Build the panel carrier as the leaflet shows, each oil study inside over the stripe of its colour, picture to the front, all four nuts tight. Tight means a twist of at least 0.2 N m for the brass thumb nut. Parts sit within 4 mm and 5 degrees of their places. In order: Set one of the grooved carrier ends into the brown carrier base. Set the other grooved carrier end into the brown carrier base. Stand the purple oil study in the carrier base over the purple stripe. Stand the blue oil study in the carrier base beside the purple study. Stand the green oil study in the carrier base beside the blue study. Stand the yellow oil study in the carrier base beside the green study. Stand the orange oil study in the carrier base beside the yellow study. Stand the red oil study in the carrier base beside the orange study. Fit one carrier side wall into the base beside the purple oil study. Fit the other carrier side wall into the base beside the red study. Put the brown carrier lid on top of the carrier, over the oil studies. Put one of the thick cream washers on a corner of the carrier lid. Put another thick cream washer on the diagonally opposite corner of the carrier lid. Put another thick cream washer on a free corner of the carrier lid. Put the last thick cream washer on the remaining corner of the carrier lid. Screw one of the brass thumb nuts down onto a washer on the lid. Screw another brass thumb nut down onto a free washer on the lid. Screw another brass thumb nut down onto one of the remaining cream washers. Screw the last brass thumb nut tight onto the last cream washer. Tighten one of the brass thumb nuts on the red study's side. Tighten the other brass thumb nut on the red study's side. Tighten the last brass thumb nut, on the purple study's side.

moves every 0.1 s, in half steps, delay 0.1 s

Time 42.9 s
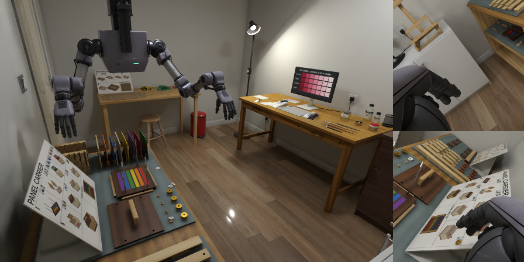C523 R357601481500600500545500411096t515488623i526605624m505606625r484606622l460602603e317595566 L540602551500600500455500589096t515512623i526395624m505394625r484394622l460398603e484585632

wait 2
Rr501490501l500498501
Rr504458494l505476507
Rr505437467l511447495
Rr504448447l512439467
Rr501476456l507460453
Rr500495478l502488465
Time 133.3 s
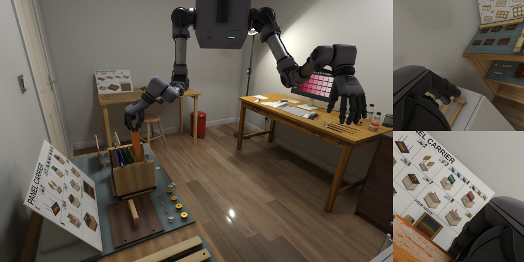C523 R431596475490599497414490451000t515539623i521553625m505553624r488543556l472541551e477560567 L625560429500600500511500599096t515512623i526395624m505394625r484394622l460398603e622542528

R497506504
hold
R500500500
hold
hold
R499522503497500499500
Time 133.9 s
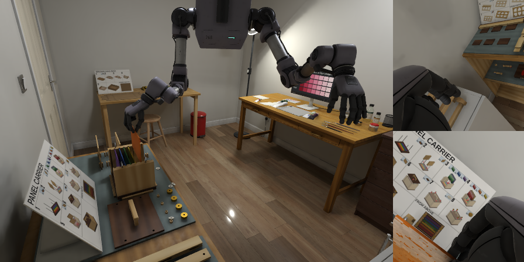C523 R431597475491599496413490451000t515539623i521553625m505553624r488543556l472541551e477561568 L625560429500600500511500599096t515512623i526395624m505394625r484394622l460398603e622542528

R497544506493502499500
R499560507492502507500
R501566502490500515500
R504574503489500517500
R504576503489500517500
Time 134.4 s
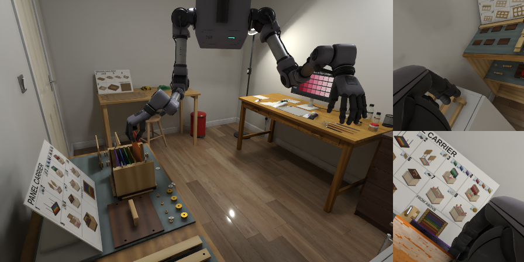C523 R430612476484598490414481453000t515539623i521553625m505553624r488543556l472541551e477561572 L625560429500600500510500599096t515512623i526395624m505394625r484394622l460398603e622542528

R503572501489500517500
R503566501489498517500
R503550501492498511500
R500532500
R499514498498500501500
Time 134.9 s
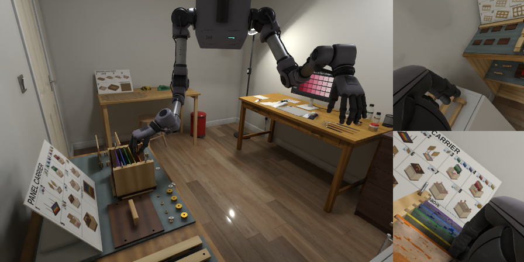C523 R431628476471594482418466454000t515539623i521553625m505553625r488543556l472541551e477561571 L625560430500600500511500599096t515512623i526395624m505394625r484394622l460398603e622542528

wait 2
Rt502513495i499490496m500494497
R501500502t501504499i500497499m500498499
Rt500499500i500501500m500501500
R502496503
R500474512501500497500t500499500m500501500
R496452521503500496500t500499500i500501500
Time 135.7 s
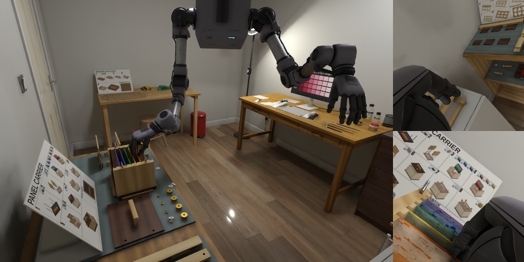C523 R431628477471594482418466454003t515538623i521556626m505555625r488543556l472541551e477561572 L625560429500600500511500599096t515512623i526395624m505394625r484394622l460398603e622542528

R487440542504500495500t500497500i500503500m500504500r500500501l500500501
R481442565505500493500t500496501i501506500m500505500r500498505l500499504
R475464587507500492500r500499505l501497506
R473490595507498492500i500503500r500499505l501498506
R470502599505498493500r500499505
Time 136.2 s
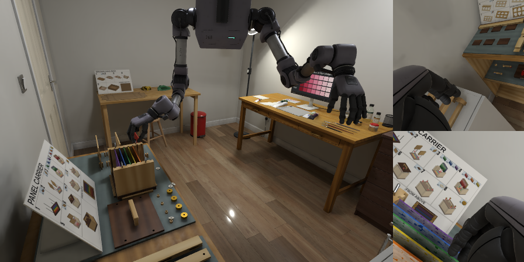C523 R427616493478596486416474452011t515534624i522560625m505560625r488542561l473538556e475562593 L625560429500600500511500599096t515512623i526395624m505394625r484394622l460398603e622542528

R468508603505500493500l500500503
R470510599505500493500r500499503
R470510599505500493500
R470512599507500492500
R472514598507500492500r500500501
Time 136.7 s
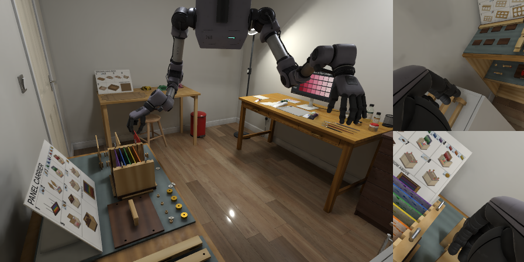C523 R420618519485598490415481451012t515534624i522561626m505560625r489540565l473538559e465556614 L625560429500600500511500599096t515512623i526395624m505394625r484394622l460398603e622542528

R476524584505500493500
R480536566505500493500
R487542542504500495500
R493540524503500496500
R499524510
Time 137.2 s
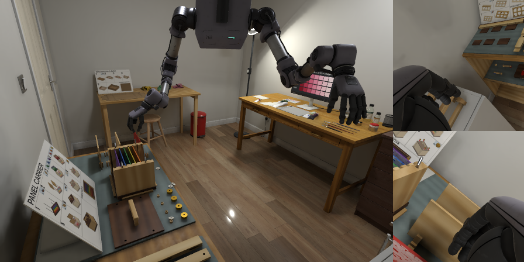C523 R414626539491599494414490450012t515534624i522561626m505560625r489540566l473538560e455547627 L625560429500600500511500599096t515512623i526395624m505394625r484394622l460398603e622542528

hold
hold
hold
R499512498
R499522498t500502500i500498500m500499500
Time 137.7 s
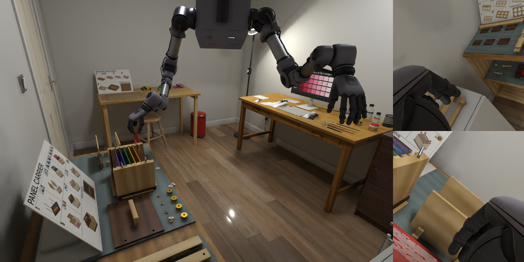C523 R414630541492600495414491450012t515534624i522561626m505560625r489540566l473538560e456547627 L625560429500600500511500599096t515512623i526395624m505394625r484394622l460398603e622542528

R502522499t500505500i499494500m500495500
R500520500t500505500
R500512500t500505500i499494500m500495500
Rt500505500i499494500m500495500
Rt501500500i500499499m500495500
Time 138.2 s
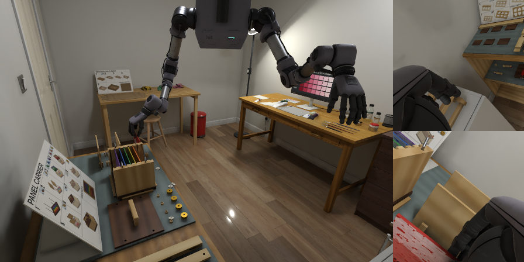C523 R414634540492600495414491450002t515538625i521555626m505555625r489540566l473538560e457549625 L625560429500600500511500599096t515512623i526395624m505394625r484394622l460398603e622542528

Rt501508497i500495497m500497498r500500499l500500499
Rt502517493i499492496m500495496r500500497l500500497
Rt503524490i499489496m500493495
Rt503521491r500500497
Ri499488495m500491495r500500497l500500498
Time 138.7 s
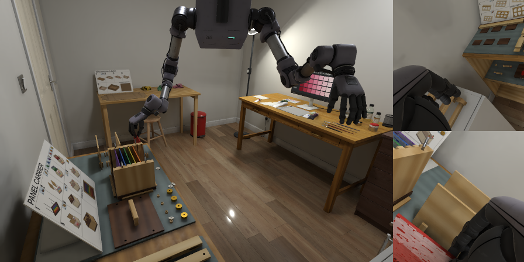C523 R414634540492600495414491450000t515540624i521554626m505554625r489540564l473538557e457549625 L625560429500600500511500599096t515512623i526395624m505394625r484394622l460398603e622542528

R500496500l500500498
R500488500r500500497l500500498
R501468497m500492496r500500497l500500498
R503444494
R504420491r500501497l500501498
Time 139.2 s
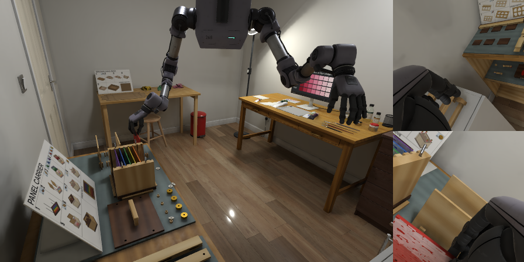C523 R414628540492600495414491450000t515540624i521554625m505553624r489540559l473538554e456548626 L625560429500600500511500599096t515512623i526395624m505394625r484394622l460398603e622542528

R505404488
R505398488
R507396487r500501499l500501498
R507396487
R507398480
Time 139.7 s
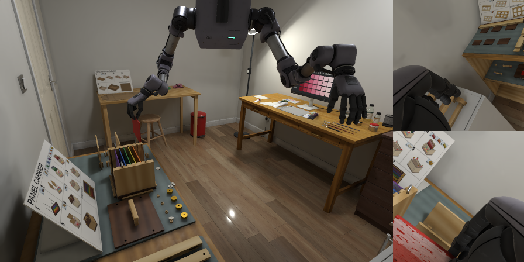C523 R416602537492600495414491450000t515540624i521554625m505553625r488542556l472539552e447540632 L625560429500600500511500599096t515512623i526395624m505394625r484394622l460398603e622542528

R515414462503500501500
R522436440
R528464418
R531486407501500502500
R535496398503500501500
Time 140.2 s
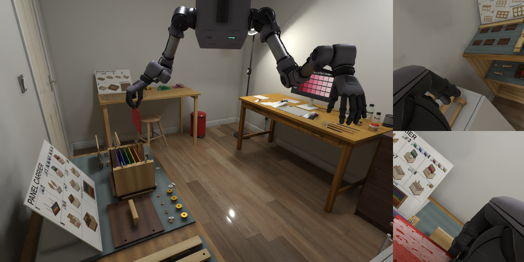C523 R422584519492600496414491450000t515540624i521554625m505553625r488542556l472540551e454553614 L625560430500600500510500599096t515512623i526395624m505394625r484394622l460398603e622542528

R536498395503500501500
R535498398
R537500402501498502500
R534500401501498502500
R531500403501500502500
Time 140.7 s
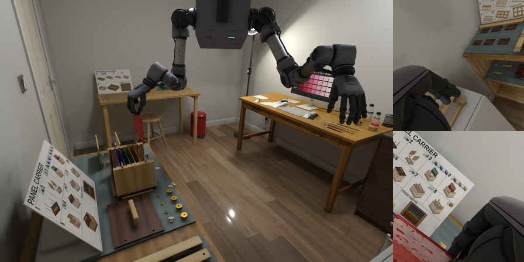C523 R431584491491600498415492449000t515540624i521554625m505553625r488542556l472540551e476562580 L625560429500600500510500599096t515512623i526395624m505394625r484394622l460398603e622542528

R525506422
R521514443501500502500
R512530468
R505540488
R500534500
